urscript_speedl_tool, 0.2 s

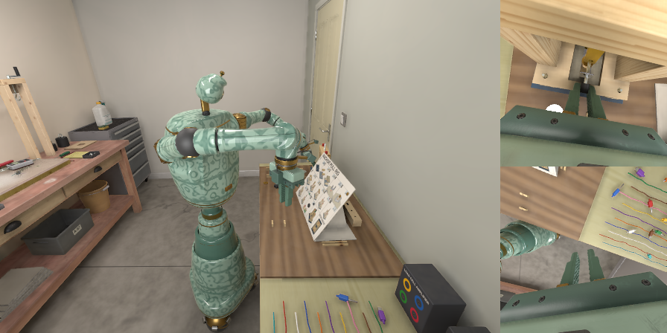R 95 412 635, 0 100 0, 53 0 -85, 17. L 411 665 1462, 50 86 -9, -17 0 -98, 14. Base. Camera 765, -2 41 91, 100 5 0

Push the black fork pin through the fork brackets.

speedl(in_tool([0.000, 0.000, 0.000, 0.00, 0.00, 0.00]), a=5) # right
rq_move(216) # right
speedl(in_tool([0.037, 0.002, 0.021, 0.00, 0.00, 0.00]), a=5) # left
rq_move(255) # left
set_base([0.000, 0.000, 0.00])
